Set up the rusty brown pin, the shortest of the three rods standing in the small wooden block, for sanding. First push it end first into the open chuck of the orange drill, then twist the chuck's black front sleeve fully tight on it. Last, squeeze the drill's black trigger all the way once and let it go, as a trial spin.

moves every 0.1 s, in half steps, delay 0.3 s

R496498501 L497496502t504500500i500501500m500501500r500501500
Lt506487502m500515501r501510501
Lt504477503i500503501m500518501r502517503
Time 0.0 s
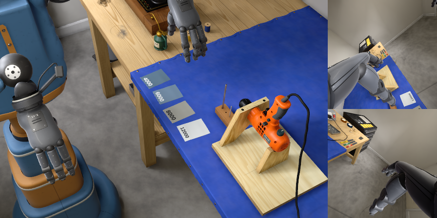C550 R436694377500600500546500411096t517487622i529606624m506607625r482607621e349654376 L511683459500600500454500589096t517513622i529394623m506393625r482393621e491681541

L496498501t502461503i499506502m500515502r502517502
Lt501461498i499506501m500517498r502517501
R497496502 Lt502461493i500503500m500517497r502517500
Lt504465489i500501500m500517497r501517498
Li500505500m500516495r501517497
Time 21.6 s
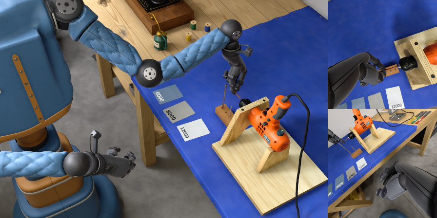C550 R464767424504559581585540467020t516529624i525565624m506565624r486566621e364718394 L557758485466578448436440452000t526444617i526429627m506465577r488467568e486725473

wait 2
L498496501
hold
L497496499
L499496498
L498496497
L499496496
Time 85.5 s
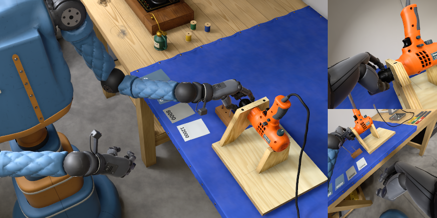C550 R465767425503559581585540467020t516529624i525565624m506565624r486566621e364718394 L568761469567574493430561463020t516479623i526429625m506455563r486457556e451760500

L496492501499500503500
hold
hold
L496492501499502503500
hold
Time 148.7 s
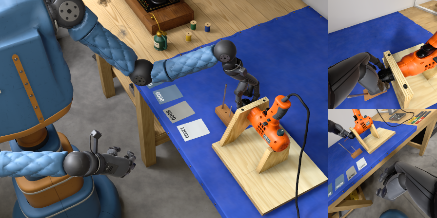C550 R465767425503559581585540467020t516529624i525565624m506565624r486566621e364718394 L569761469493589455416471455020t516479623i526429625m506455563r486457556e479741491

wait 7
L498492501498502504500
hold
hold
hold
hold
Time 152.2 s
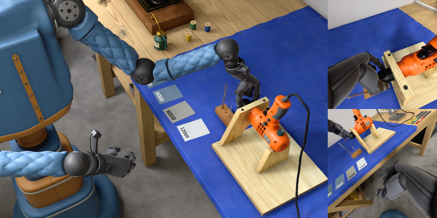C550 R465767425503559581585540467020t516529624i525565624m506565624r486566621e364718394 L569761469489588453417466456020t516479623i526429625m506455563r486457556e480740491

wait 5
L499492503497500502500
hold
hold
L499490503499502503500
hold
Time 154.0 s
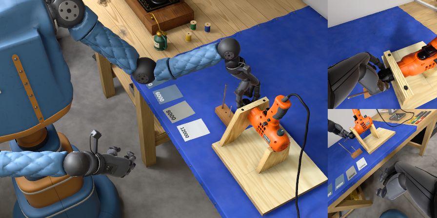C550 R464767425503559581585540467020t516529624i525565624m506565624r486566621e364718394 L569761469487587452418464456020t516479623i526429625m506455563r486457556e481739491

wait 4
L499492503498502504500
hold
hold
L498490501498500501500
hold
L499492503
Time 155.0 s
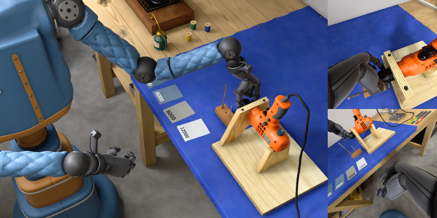C550 R464767425504559581585540467020t516529624i525565624m506565624r486566621e364718394 L569761469486586451418462457020t516479623i526429625m506455563r486457556e482738491

hold
hold
L499492503497502502500
hold
hold
hold
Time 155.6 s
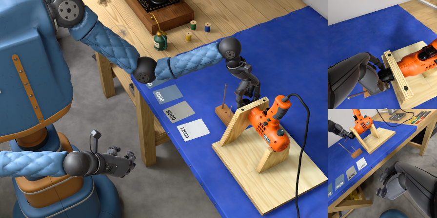C550 R464767425504559581585540467020t516529624i525565624m506565624r486566621e364718394 L569761469486586451418462457020t516479623i526429625m506455563r486457556e482738491

hold
L499492503499500503500
hold
hold
L499492503497502502500
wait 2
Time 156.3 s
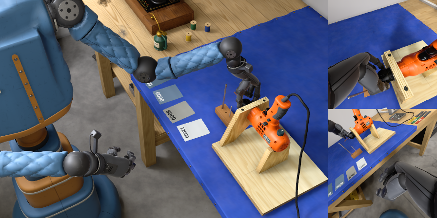C550 R464767424504559581585540467020t516529624i525565624m506565624r486566621e364718394 L569761469485586451419461457020t516479623i526429625m506455563r486457556e482738491

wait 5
L499492503498502504500
hold
L499492503498500501500
hold
hold
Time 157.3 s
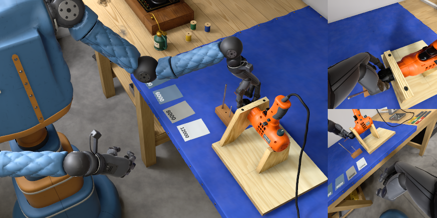C550 R464767425503559581585540467020t516529624i525565624m506565624r486566621e364718394 L569761469484585450419459458020t516479623i526429625m506455563r486457556e483737491

hold
hold
hold
hold
L499492503497502502500
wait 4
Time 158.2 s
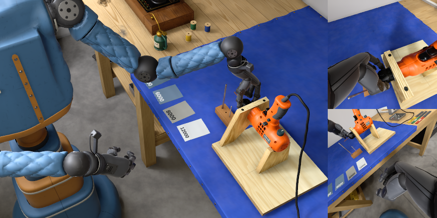C550 R464767424504559581585540467020t516529624i525565624m506565624r486566621e364718394 L569761469483584449419458458020t516479623i526429625m506455563r486457556e483737491

hold
hold
hold
L499492503499500503500
hold
L499492503497502502500
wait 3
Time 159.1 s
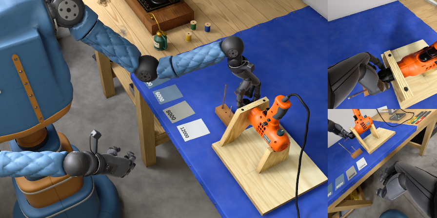C550 R464767425504559581585540467020t516529624i525565624m506565624r486566621e364718394 L569761469482584449420458457020t516479623i526429625m506455563r486457556e483736491

hold
hold
hold
hold
L499492503498500504500
hold
L499492503498502501500
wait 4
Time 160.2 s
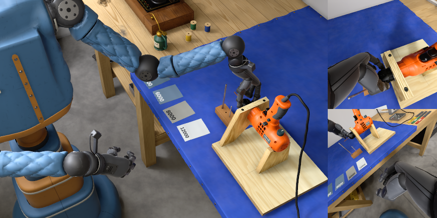C550 R464767425504559581585540467020t516529624i525565624m506565624r486566621e364718394 L569761469481584448421456458020t516479623i526429625m506455563r486457556e484736491

L499492503497500502500
hold
hold
L499492503498502501500
hold
hold
hold
L499492503498502504500
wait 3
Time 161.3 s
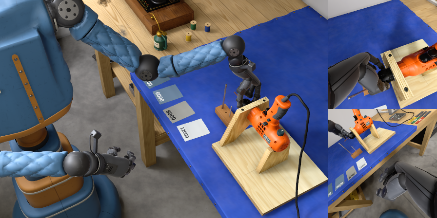C550 R464767425504559581585540467020t516529624i525565624m506565624r486566621e364718394 L569761469480583448421455458020t516479623i526429625m506455563r486457556e484736491

hold
hold
hold
hold
hold
L499492503497500502500
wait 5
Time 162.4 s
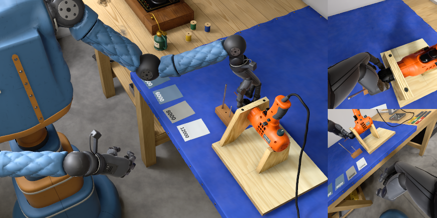C550 R464767425504559581585540467020t516529624i525565624m506565624r486566621e364718394 L569761469479582447422454459020t516479623i526429625m506455563r486457556e484735491

L499492503499502503500
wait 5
L499492503497500502500
hold
hold
L499492503498502501500
hold
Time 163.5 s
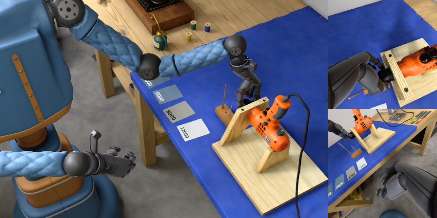C550 R464767425504559581585540467020t516529624i525565624m506565624r486566621e364718394 L569761469478582447422453459020t516479623i526429625m506455563r486457556e485734491

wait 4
L499492503497502502500
hold
hold
hold
L499492503499500503500
Lt507458482i497538484
hold
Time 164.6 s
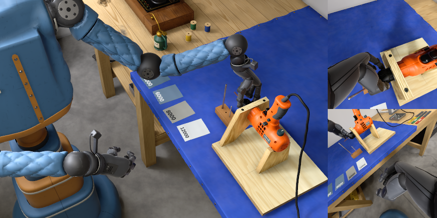C550 R464767425503559581585540467020t516529624i525565624m506565624r486566621e364718394 L569761469477581446423451460020t517479623i526429625m506455563r486457556e485734491

hold
L499492503
L499492503497502502500
hold
hold
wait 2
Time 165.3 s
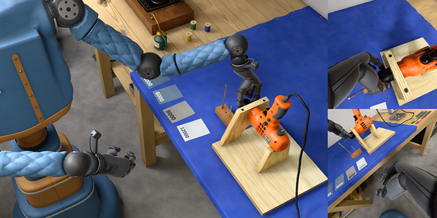C550 R464767425504559581585540467020t516529624i525565624m506565624r486566621e364718394 L569761469477581446423451459020t516479623i526429625m506455563r486457556e486733491

hold
hold
hold
L499492503497502502500
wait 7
L499492503498502504500
hold
hold
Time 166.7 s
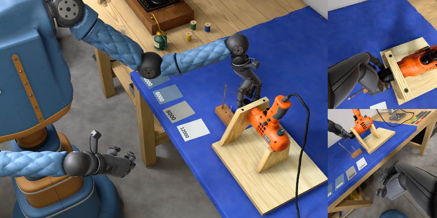C550 R464767425504559581585540467020t516529624i525565624m506565624r486566621e364718394 L569761469476580445424449460020t516479623i526429625m506455563r486457556e486733491

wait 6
L499492503497502502500
hold
hold
hold
hold
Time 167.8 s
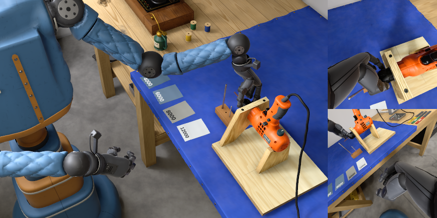C550 R464767425504559581585540467020t516529624i525565624m506565624r486566621e364718394 L569761469474579445425448460020t516479623i526429625m506455563r486457556e487732491

hold
hold
hold
L499492503497502502500
Lt509458482
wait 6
L499492503498502504500
hold
hold
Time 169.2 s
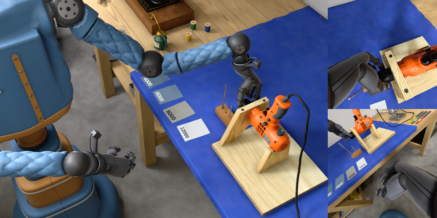C550 R464767425504559581585540467020t516529624i525565624m506565624r486566621e364718394 L569761469473579444425447460020t516479623i526429625m506455563r486457556e487732491

hold
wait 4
L499492503497500502500
hold
hold
hold
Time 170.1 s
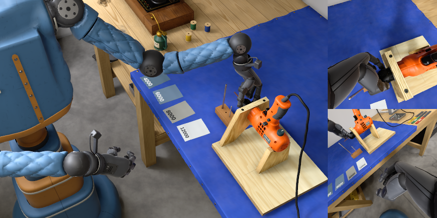C550 R464767425504559581585540467020t516529624i525565624m506565624r486566621e364718394 L569761469472578444426445461020t516479623i526429625m506455563r486457556e488731491

hold
hold
L499492503497502502500
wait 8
L499492503498502504500
hold
hold
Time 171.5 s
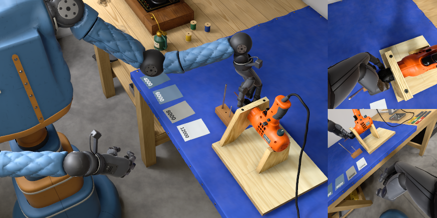C550 R464767425503559581585540467020t516529624i525565624m506565624r486566621e364718394 L569761469471577443427444461020t516479623i526429625m506455563r486457556e488730491

hold
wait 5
L499492503497500502500
hold
hold
hold
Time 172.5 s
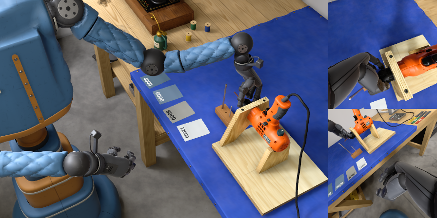C550 R464767425503559581585540467020t516529624i525565624m506565624r486566621e364718394 L569761469470577443427443462020t516479623i526429625m506455563r486457556e489730491

hold
hold
hold
L499492503497502502500
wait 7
L499492503497502502500
hold
hold
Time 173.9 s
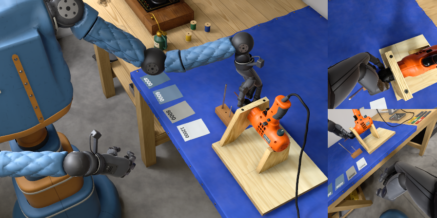C550 R464767425504559581585540467020t516529624i525565624m506565624r486566621e364718394 L569761469469575442428442462020t516479623i526429625m506455563r486457556e489729491

L499492503498500501500
hold
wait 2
L501492502497502502500
hold
hold
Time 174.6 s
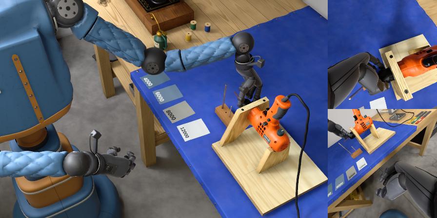C550 R464767424504559581585540467020t516529624i525565624m506565624r486566621e364718394 L569761469469575442429441462020t516479623i526429625m506455563r486457556e489728491

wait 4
L499492503497500502500
hold
L499492503498502501500
hold
hold
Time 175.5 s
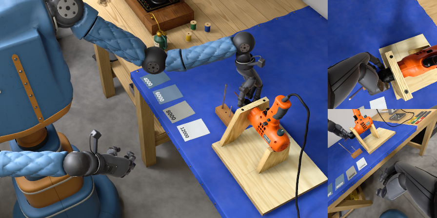C550 R464767425504559581585540467020t516529624i525565624m506565624r486566621e364718394 L569761469468574441430440463020t516479623i526429625m506455563r486457556e490728492

hold
L499492503497502502500
hold
hold
L499492503498500501500
hold
